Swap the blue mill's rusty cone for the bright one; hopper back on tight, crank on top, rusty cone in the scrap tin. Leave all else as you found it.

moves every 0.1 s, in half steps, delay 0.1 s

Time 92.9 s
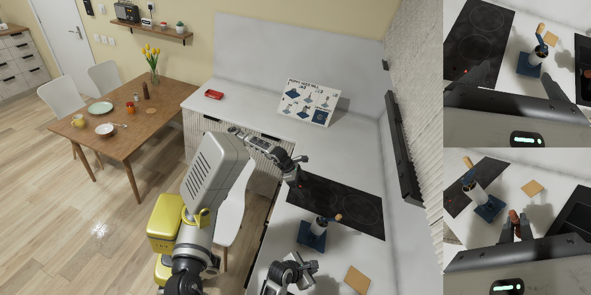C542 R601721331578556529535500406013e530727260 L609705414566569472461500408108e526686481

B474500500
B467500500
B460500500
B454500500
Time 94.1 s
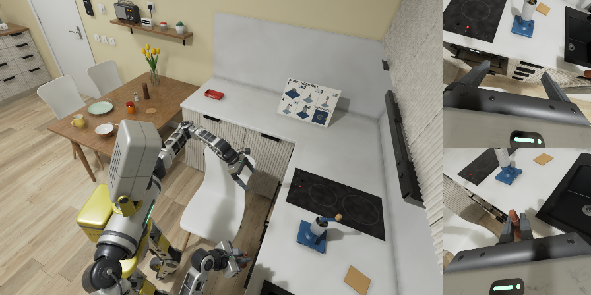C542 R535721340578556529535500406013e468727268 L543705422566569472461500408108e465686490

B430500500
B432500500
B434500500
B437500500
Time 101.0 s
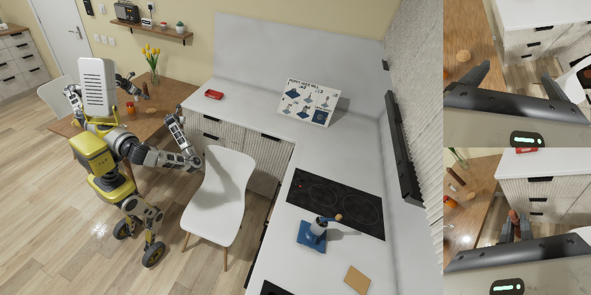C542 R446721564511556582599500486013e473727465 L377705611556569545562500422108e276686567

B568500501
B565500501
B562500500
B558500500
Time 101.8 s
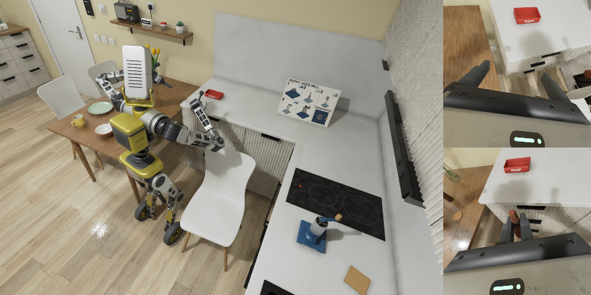C542 R476721607511556582599500487013e505727510 L408705654556569545563500422108e308686611

B532500500
B525500500
B518500500
B511500500
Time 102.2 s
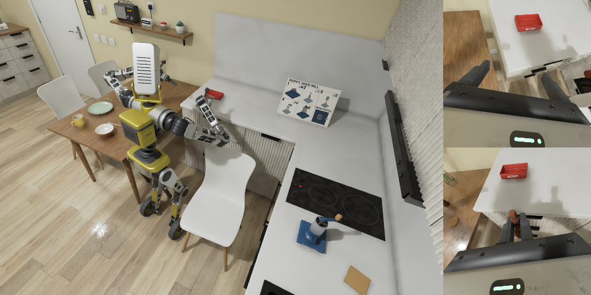C542 R484721618511556582599500487013e513727521 L415705664556569545563500422108e316686622

B505500501
B501500507
B499500517
B500500530
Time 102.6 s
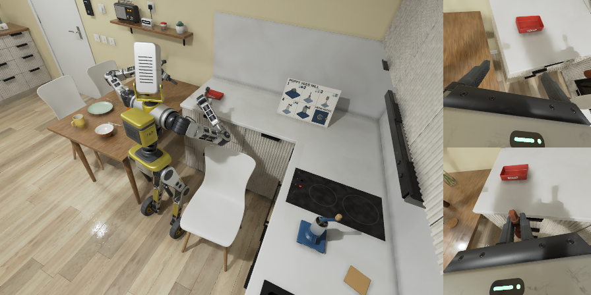C542 R484721620510556582599500488013e515727525 L414705666556569546564500423108e317686624

L498500500 B500500542
R498500502 B501500552
L496500500 B500500560
R498498500 B500500567
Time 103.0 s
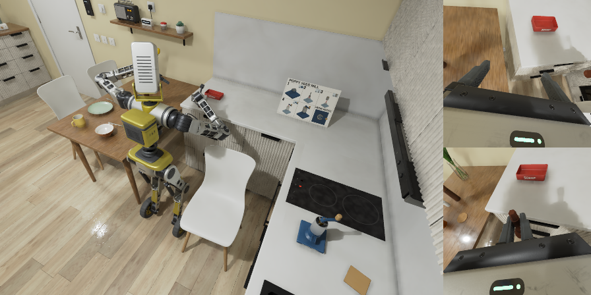C542 R469721631498556583600500502013e514727538 L395705666549569553574500433108e305686613

B500500572
B500500575
B500500576
L500500498 B500500574
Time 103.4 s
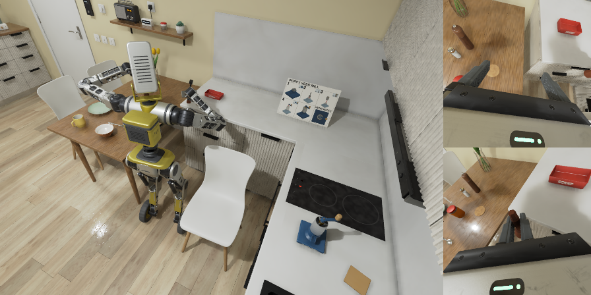C542 R444721643480556580597500524013e508727562 L363705661536569563587500451108e288686589

B500500570
B500500565
B500500558
B500500548
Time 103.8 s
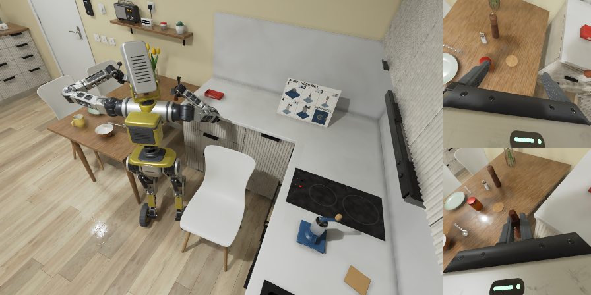C542 R418721649464556575590500544013e497727584 L335705649522569569595500470108e277686563

B500500537
L502500502 B500500526
R502498500 B500500514
R504500500 L502500502
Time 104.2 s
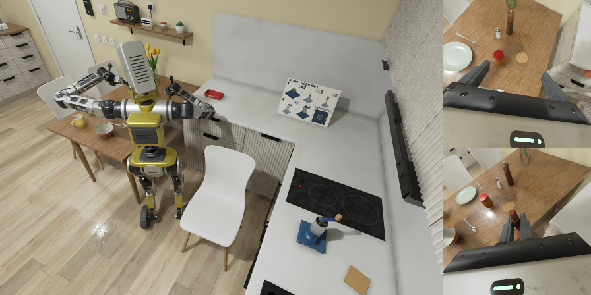C542 R405721650456556570585500553013e489727595 L323705642515569571598500480108e273686548

hold
hold
hold
hold
R513500509500502500500
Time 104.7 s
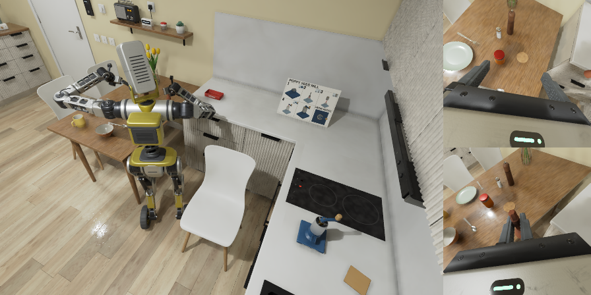C542 R405721650456556570585500553013e489727595 L323705642515569571598500480108e273686548

R530502520500506500500
R551506536500512500500
R570508548500516500500
R583508555500518500500
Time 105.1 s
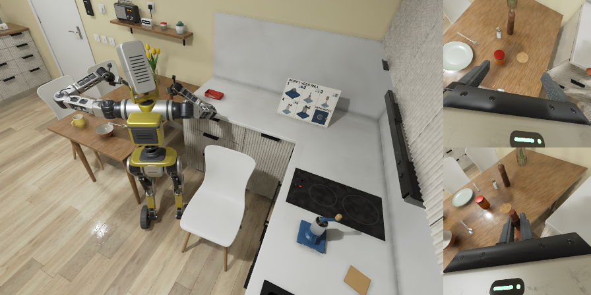C542 R411722655460556572587500549013e493727594 L323705642515569571598500480108e273686547

R587510557500518500500
R587510559502518500500
R587510561502520500500
R587508559500520500500
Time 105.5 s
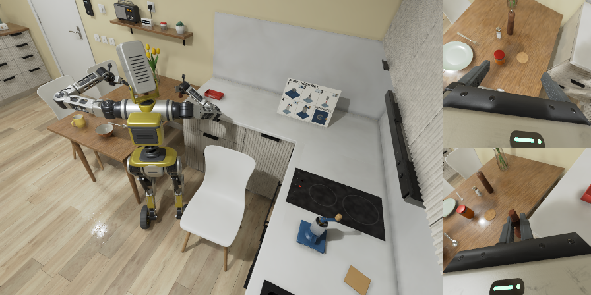C542 R430724667469556577593500537013e500725589 L323705642515569571598500480108e273686547

R587508559500518500500
R587508559500518500500
R587508559500520500500
R587508557500520498500
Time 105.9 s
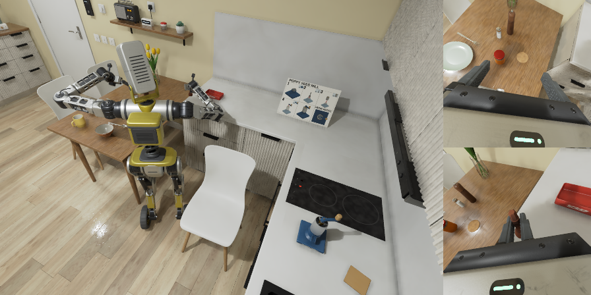C542 R449726681481556581597500523013e504723586 L323705642515569571598500480108e273686547

R587508557502520498500
R587508559502518500500
R587508559500518500500
R585508557500520500500
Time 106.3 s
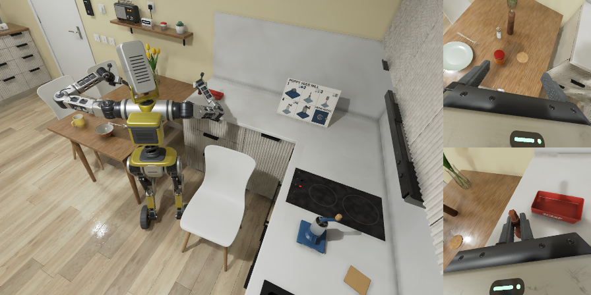C542 R469729694493556583600500509013e504721588 L323705642515569571598500480108e273686547

R583508557500520500500
R583508555502518500500
R576506550502516500500
R557504537500512500500
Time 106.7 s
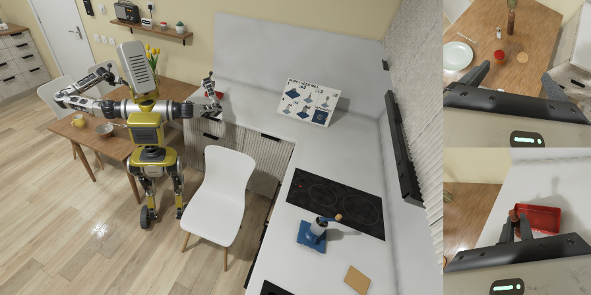C542 R488731707505556583600500494013e501718593 L323705642514569571598500480108e273686547

R534502523500508498500
R513500511
R502498504500502500500
hold
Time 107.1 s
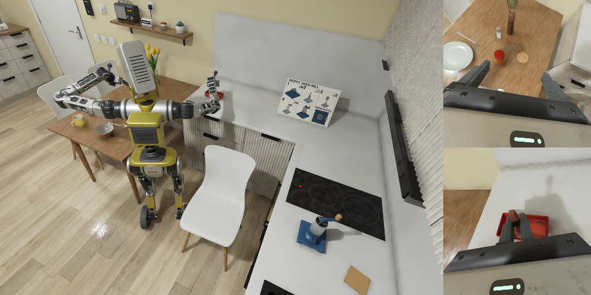C542 R497732712510556582599499488013e497716597 L323705642514569571598500480108e273686547

hold
R501504508
R501512516
R502524524
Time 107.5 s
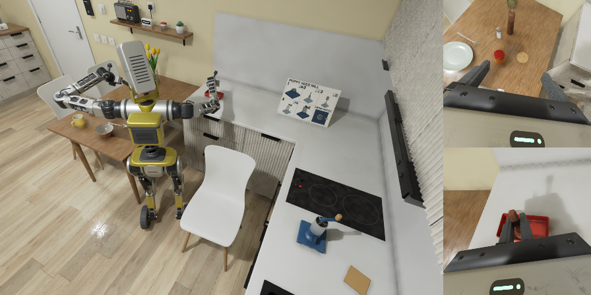C542 R497732713511556582599500487013e496715597 L323705642515569571598500480108e273686547

R502536526
R502544520
R501546508
R500542502
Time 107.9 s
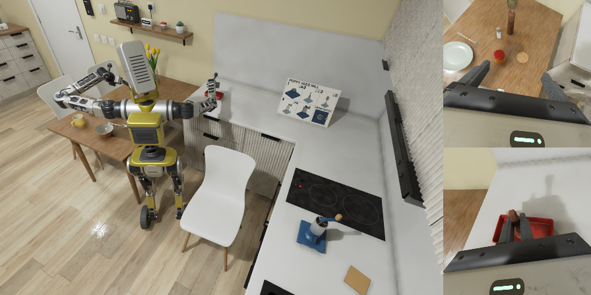C542 R498740718511556582599500487013e491715601 L323705642514569571598500480108e273686547

R500532500
R498518500
R500510498
hold
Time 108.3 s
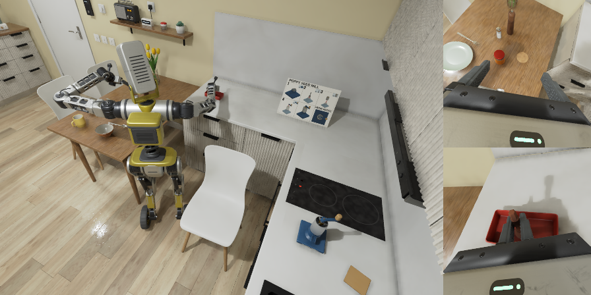C542 R497747719511556582599500487013e489717601 L323705642515569571598500480108e273686547

hold
hold
R500504500500500500540
R500504500500500500540
R500502500500500500530
